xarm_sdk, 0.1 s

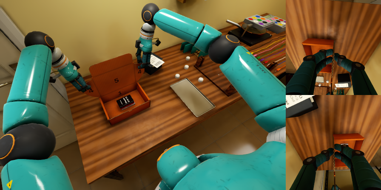R 604 -158 181, -1 23 -97, -100 4 2, 0, tips 0 -7 145, 12 9 147, -12 8 146. L 623 129 178, -4 -22 -98, 100 -6 -3, 0, tips 0 7 145, 12 -7 146, -12 -7 146. Base. Camera 164 101 631, 49 -30 -82, -54 -84 -1
right.set_servo_cartesian([604.2, -158.1, 181.3, 178.8, 13.3, -92.8])
right.set_gripper_position(0)
right.move_thumb(0.0, -6.6, 145.3)
right.move_index(11.5, 8.8, 146.6)
right.move_middle(-11.5, 8.3, 146.3)
left.set_servo_cartesian([622.9, 129.3, 178.4, -178.3, 12.7, 87.1])
left.set_gripper_position(0)
left.move_thumb(0.0, 7.1, 144.5)
left.move_index(11.5, -6.7, 145.9)
left.move_middle(-11.5, -7.2, 146.2)
base.move(0.0, 0.0, 0.0)

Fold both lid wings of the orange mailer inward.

right.set_servo_cartesian([602.4, -158.1, 181.3, 179.3, 13.4, -94.7])
right.set_gripper_position(4)
right.move_thumb(0.0, 18.1, 130.7)
right.move_index(11.5, -10.9, 136.7)
right.move_middle(-11.5, -9.5, 136.7)
left.set_servo_cartesian([621.1, 129.3, 179.4, -178.8, 12.6, 88.9])
left.move_thumb(0.0, -14.5, 130.7)
left.move_index(11.5, 10.7, 136.7)
left.move_middle(-11.5, 11.2, 136.9)
